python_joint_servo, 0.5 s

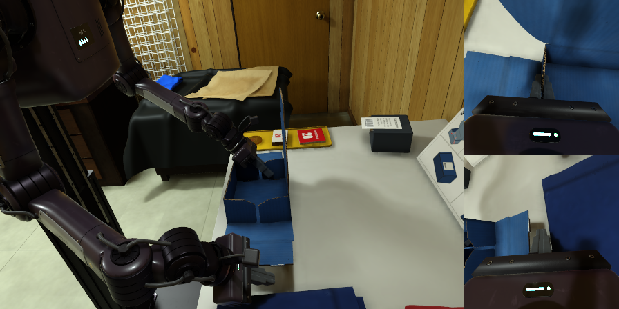R joints -11 -2 33 95 -58 -43 32, 451 -283 873, 57 31 -76, 0 -93 -38, 0. L joints -10 22 -32 94 4 -34 42, 465 117 827, 64 -18 -75, -1 -97 23, 3. Torso joints 885. Base. Camera 486 -655 1405, -13 83 -54, 99 6 -15
right.servo_j([-0.198, -0.037, 0.571, 1.664, -1.020, -0.749, 0.559])
right.gripper.move(0.000)
left.servo_j([-0.174, 0.389, -0.558, 1.632, 0.069, -0.594, 0.728])
left.gripper.move(0.003)
torso.move(0.885)
base.move(0.000, 0.000, 0.000)

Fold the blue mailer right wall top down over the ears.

right.servo_j([-0.218, -0.107, 0.540, 1.802, -1.037, -0.838, 0.618])
left.servo_j([-0.166, 0.384, -0.584, 1.626, 0.115, -0.611, 0.693])
left.gripper.move(0.000)
